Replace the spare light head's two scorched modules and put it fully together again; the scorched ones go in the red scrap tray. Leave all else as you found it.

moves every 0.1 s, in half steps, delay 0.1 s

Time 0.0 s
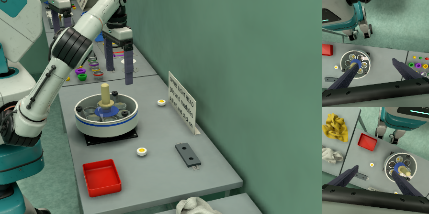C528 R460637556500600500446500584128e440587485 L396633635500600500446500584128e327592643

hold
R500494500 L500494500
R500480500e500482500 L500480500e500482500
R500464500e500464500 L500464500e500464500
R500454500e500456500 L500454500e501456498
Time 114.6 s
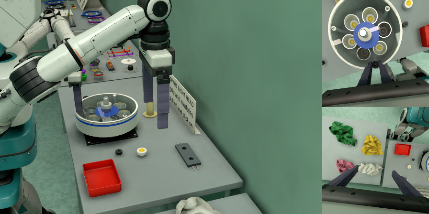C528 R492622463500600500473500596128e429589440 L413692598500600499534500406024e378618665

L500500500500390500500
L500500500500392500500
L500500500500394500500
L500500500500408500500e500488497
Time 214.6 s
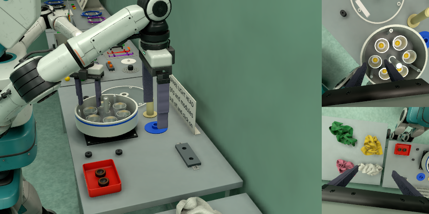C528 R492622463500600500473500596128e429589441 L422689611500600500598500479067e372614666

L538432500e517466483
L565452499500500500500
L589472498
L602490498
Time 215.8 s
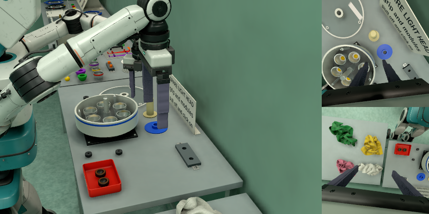C528 R492622463500600500473500596128e429589441 L480687609499600499598501479054e411616637

L564584500
L543590501
L523582503
L510566503
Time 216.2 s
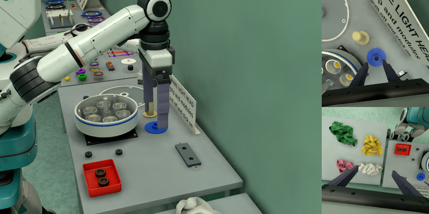C528 R492622463500600500473500596128e429589441 L490705609500600499598500479054e418628628

L504544501
L500526500
L500512500
hold
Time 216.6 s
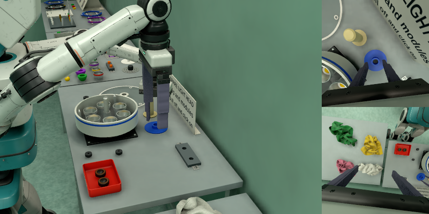C528 R492622463500600500473500596128e429589441 L491711609500600500598500479054e419631628

hold
L500508500
L502518501
L502528501502500501500
L500530500
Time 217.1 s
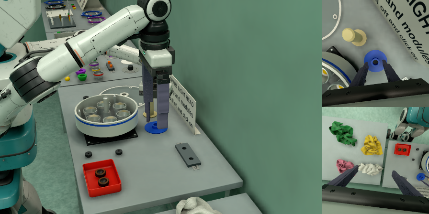C528 R492622463500600500473500596128e429589441 L491714609500600500598500479054e419633627

L500522500
L500514500
hold
hold
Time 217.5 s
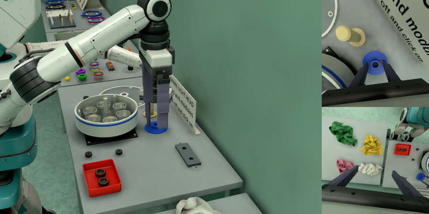C528 R492622463500600500473500596128e429589441 L491719609500600500598500479054e420635626

L500500500500500500470
hold
hold
hold
hold
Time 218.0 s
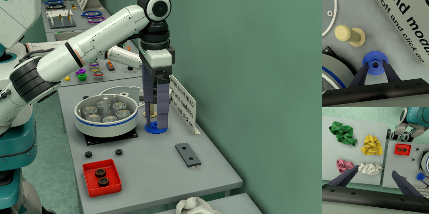C528 R492622463500600500473500596128e429589441 L491719609500600501598500479035e420635626

hold
hold
hold
L500490500
L500476500
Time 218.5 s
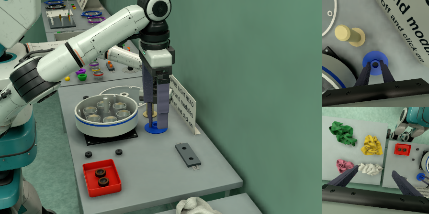C528 R492622463500600500473500596128e429589441 L491718609500600501598500479035e420635627

L500456500
L500436500
L496414499
L486400499
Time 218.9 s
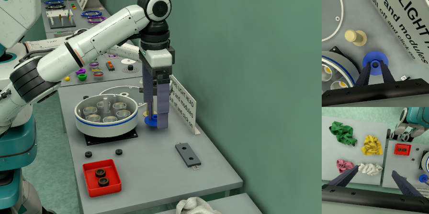C528 R492622463500600500473500596128e429589441 L490704609500600501598500479035e418627628

L468400498
L447410498499500502500
L427426498e449442554
L411442495
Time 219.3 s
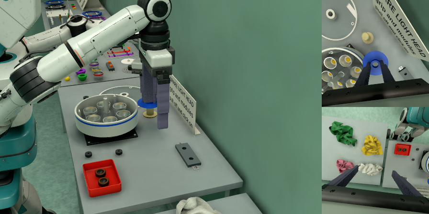C528 R492622463500600500473500596128e429589441 L480684609501600500598499479035e410614638

L401458495
L396472495
L393484496
L394492494
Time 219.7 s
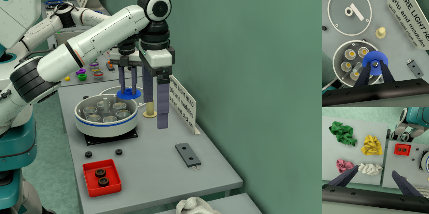C528 R492622463500600500473500596128e429589441 L457677608501600500598499479035e395608651

L407500494
L427506495
L454510496
L476510498
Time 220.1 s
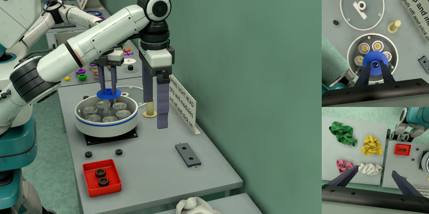C528 R492622463500600500473500596128e429589441 L441678607500600500598500479035e386608658

L488508498
L496506499
hold
hold
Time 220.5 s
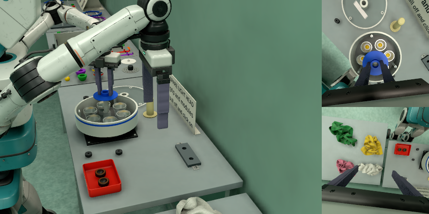C528 R492622463500600500473500596128e429589441 L440679607500600500598500479035e385609658

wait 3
L499508502
L499518502
L499524502
L500526500e502504501
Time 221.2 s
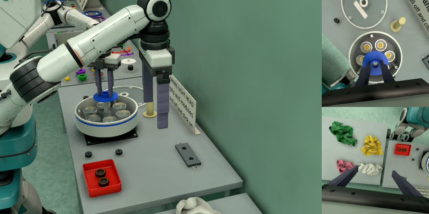C528 R492622463500600500473500596128e429589441 L439682607499600500598501479035e386610659

L500528500e500504503
L500528500e499506504
L500528500
L502528501
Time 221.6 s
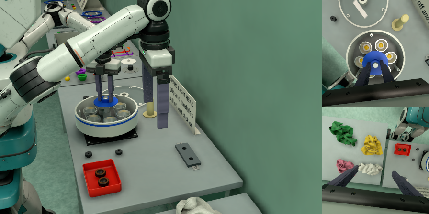C528 R492622463500600500473500596128e429589441 L439688607500600500598500479035e386611659

L500528500
L500528500
L500524500
L500520500
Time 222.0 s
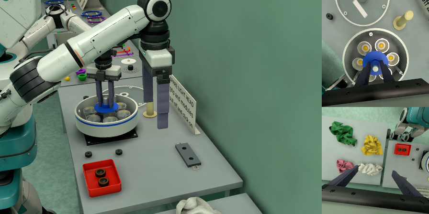C528 R492622463500600500473500596128e429589441 L440694607499600500598501479035e387614659

L500518500
L500512500
L500506500
hold
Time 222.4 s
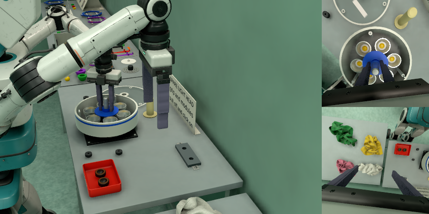C528 R492622463500600500473500596128e429589441 L439698607500600500598500479035e388615659

hold
L500500500500500500519
hold
hold
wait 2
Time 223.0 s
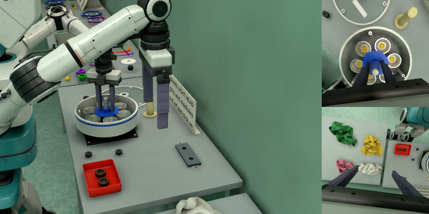C528 R492622463500600500473500596128e429589441 L439698607500600500598500479054e388615659

hold
hold
L500490500
L500478500
L500462500
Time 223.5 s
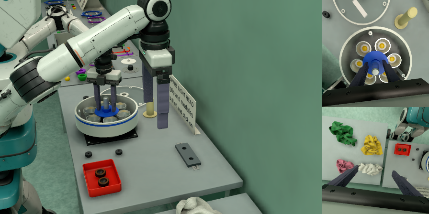C528 R492622463500600500473500596128e429589441 L439696607500600500598500479054e387614659

L500446500
L500436500
L501434506500500500508
L503448525
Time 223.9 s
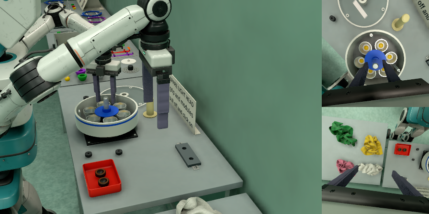C528 R492622463500600500473500596128e429589441 L439684607500600500598500479054e385610659

L507466549
L512488574e466506519
L514506591e464514522
L513520598e465522524
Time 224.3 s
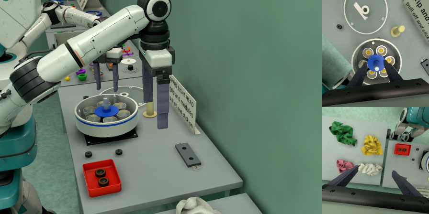C528 R492622463500600500473500596128e429589441 L441678620500600500598500479062e378611663

L515530599
L515536599
L514538597
L514542594
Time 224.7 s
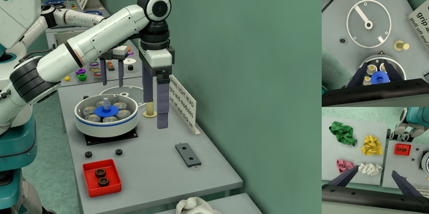C528 R492622463500600500473500596128e429589441 L445685642499600499598500479062e374617667

L514546594
L514548594
L514550591
L512552587e508514499
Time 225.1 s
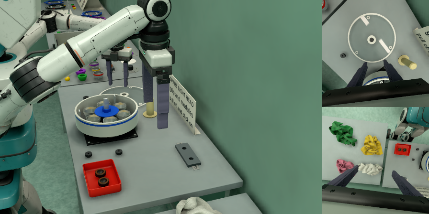C528 R492622463500600500473500596128e429589441 L448695662499600499598501479062e374623668

L513552583e515518497
L513550567e517520495
L508548548
L504536527
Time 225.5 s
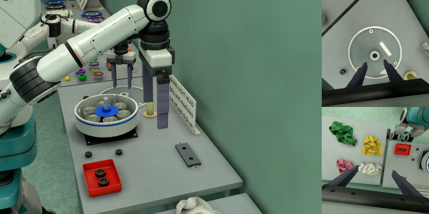C528 R492622463500600500473500596128e429589441 L450706679499600499598500479062e378627667

L504524511
L503510503
hold
L500500500
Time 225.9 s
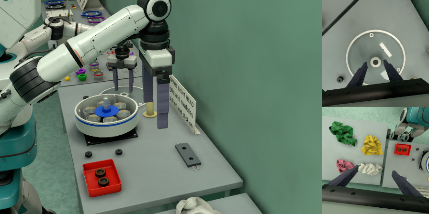C528 R492622463500600500473500596128e429589441 L451711681500600500598500479062e379629667

hold
hold
L500510497
L500520497
L501526498
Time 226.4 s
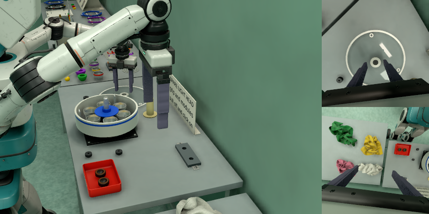C528 R492622463500600500473500596128e429589441 L451712681500600500598500479062e379629667

L501528498
L501524498
L500516500
hold
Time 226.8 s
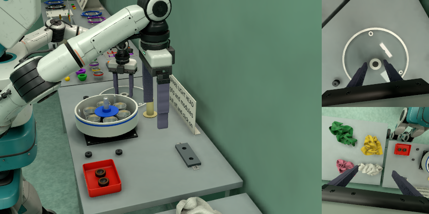C528 R492622463500600500473500596128e429589441 L451718681500600500598500479062e380631666

L500502500
L500500500500498500470
L500502500
hold
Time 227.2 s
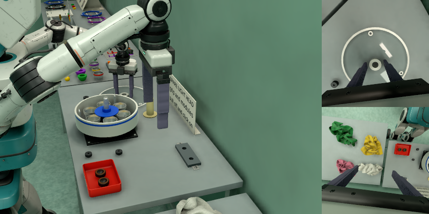C528 R492622463500600500473500596128e429589441 L451718681500600500598500479060e380632666

hold
hold
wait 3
L500490500
L500476500
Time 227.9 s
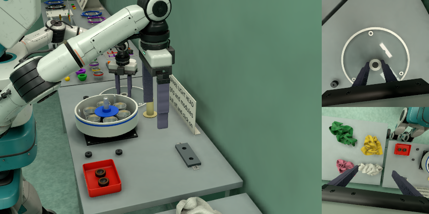C528 R492622463500600500473500596128e429589441 L451718681500600500598500479043e380631666

L500454500
L500432497
L499412489
L498402480
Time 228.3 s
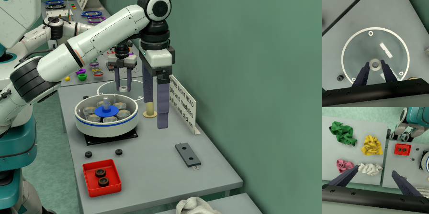C528 R492622463500600500473500596128e429589441 L451704680500600500598500479043e377626667

L496402463
L493410445
L488424429500500500500e483466499
L487438415e487468497
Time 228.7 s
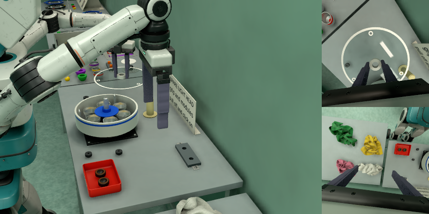C528 R492622463500600500473500596128e429589441 L449685669500600501598500480043e374619667

L486454406e493476497
L487466399e499480494
L486476396e506482492
L485482395e510482490
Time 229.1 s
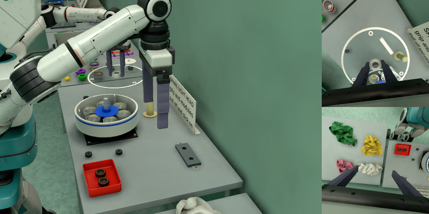C528 R492622463500600500473500596128e429589441 L446677647500600501598500480043e373614666

L485490395
L484496392
L486500393
L485504398
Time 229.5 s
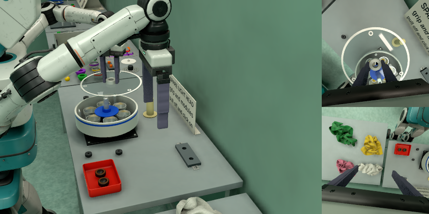C528 R492622463500600500473500596128e429589441 L442676624500600501598500480043e378610663

L487508412
L490510430e526484480
L494510454
L496508476
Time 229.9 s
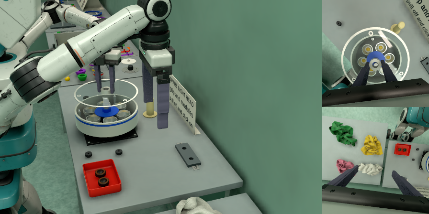C528 R492622463500600500473500596128e429589441 L440678608500600501598500480043e384607658

L498506490
L501502496
hold
hold
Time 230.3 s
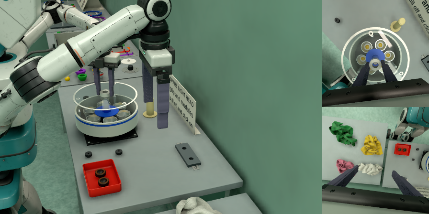C528 R492622463500600500473500596128e429589441 L440679606500600500598500480043e385608658

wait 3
L500506500500498500500
L499514502
L499520502
L500524500
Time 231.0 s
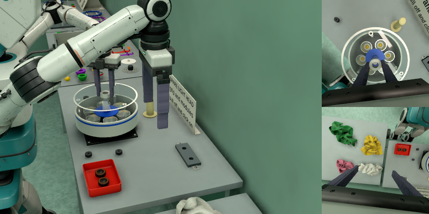C528 R492622463500600500473500596128e429589441 L440682607500600500598500480043e385609658

L498526499
L500524500
L499524502
L500524500
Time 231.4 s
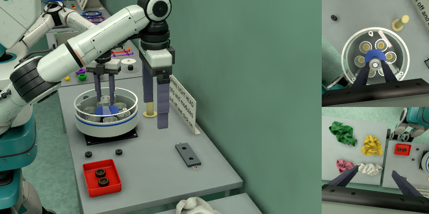C528 R492622463500600500473500596128e429589441 L440687607500600500598500480043e386611659

L500520500
L498518499
L500514500
L500510500
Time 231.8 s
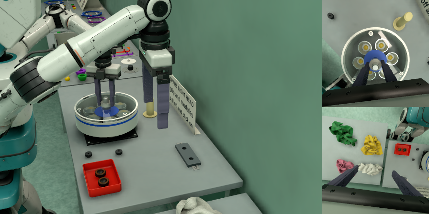C528 R492622463500600500473500596128e429589441 L439692607500600500598500480043e387613659

L500504500
hold
hold
L500502500500500500519
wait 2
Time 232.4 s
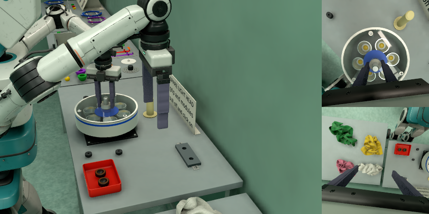C528 R492622463500600500473500596128e429589441 L439693607500600500598500480043e387613659

hold
hold
hold
L500492500
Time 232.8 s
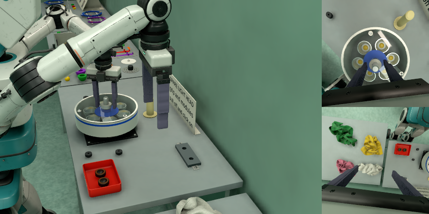C528 R492622463500600500473500596128e429589441 L439693607500600500598500480062e387613659

L500480500
L500460500
L500440500
L499438489500506500478
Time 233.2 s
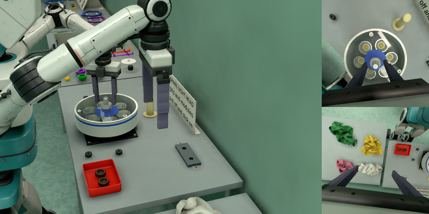C528 R492622463500600500473500596128e429589441 L439685607500600500598500480062e386610659

L493454471500516500500
L487474446500534500500e518476478
L482490421500558500500
L477506407500574500500
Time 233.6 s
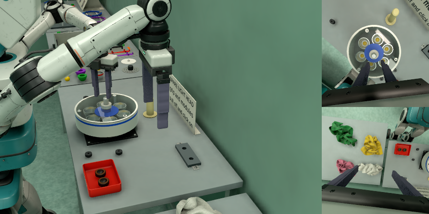C528 R492622463500600500473500596128e429589441 L437678595500600500589500455040e390606654

L477518401500582500500
L478528403499586502500
L477536404497588500500
L479544408498586499500
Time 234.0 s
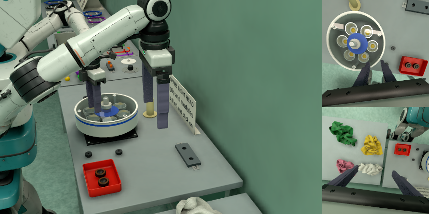C528 R492622463500600500473500596128e429589441 L431684574500600500543501410040e403608643

L479552411498580499500e556520437
L481564425499564502500
L487576446499542502500
L494578467497522500500
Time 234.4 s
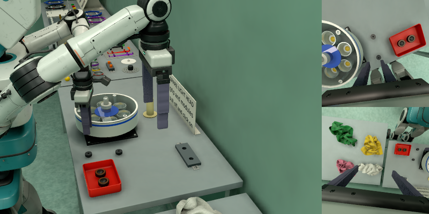C528 R492622463500600500473500596128e429589441 L427698558499600501496501400040e415614629

L497574487
L498558499498500499500
L500536500
L500518500
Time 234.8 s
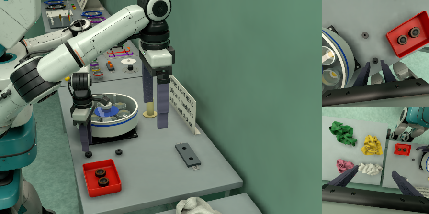C528 R492622463500600500473500596128e429589441 L427711556500600500492500400040e418621627

L502508501
hold
hold
hold
L502508501
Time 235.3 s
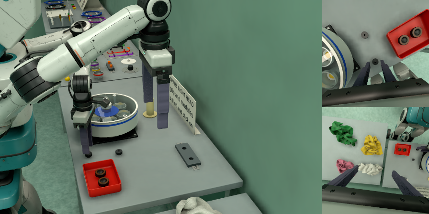C528 R492622463500600500473500596128e429589441 L427712556500600500493500400040e418622627

L502518501501502498500
L500528500
L501530498500500500500
L501524498
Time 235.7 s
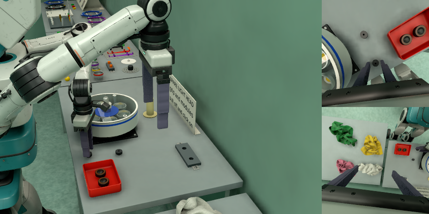C528 R492622463500600500473500596128e429589441 L427717556500600500492500400040e419625626

L500516500
hold
hold
L500500500500500500477
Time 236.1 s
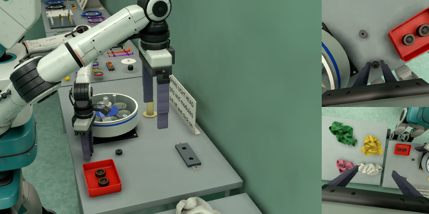C528 R492622463500600500473500596128e429589441 L427719556500600500492500400040e419626626

hold
L500502500
hold
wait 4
L500490500500500500490
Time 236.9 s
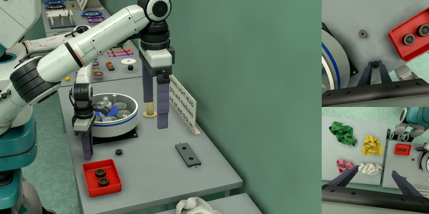C528 R492622463500600500473500596128e429589441 L427720556500600500492500400025e419626626

L499476502500496500500
L496456505500482500500
L492438507500466500500
L482424519500448500500e475446524
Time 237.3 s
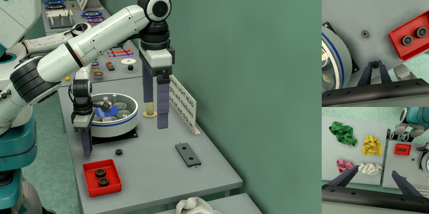C528 R492622463500600500473500596128e429589441 L427712557500600500502500400025e417621628

L469416532502436501500e465440536
L461416545500430503500e453444549
L457426560500428503500e439450559
L458440574502426501500
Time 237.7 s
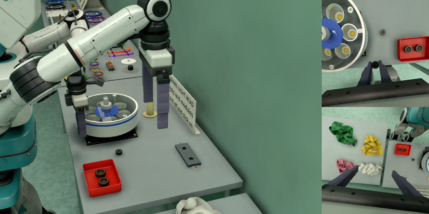C528 R492622463500600500473500596128e429589441 L420694565501600500549500413025e406608639

L462452585502426501500
L473466594500426503500
L483478597500428503500
L494492587502432501500
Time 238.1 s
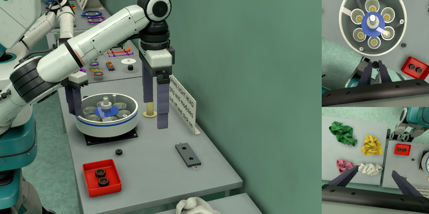C528 R492622463500600500473500596128e429589441 L413685584500600499588499452025e386606657

L500502572502438501500
L502506548502454501500
L504508527502472501500
L504506511503488500500e496498502
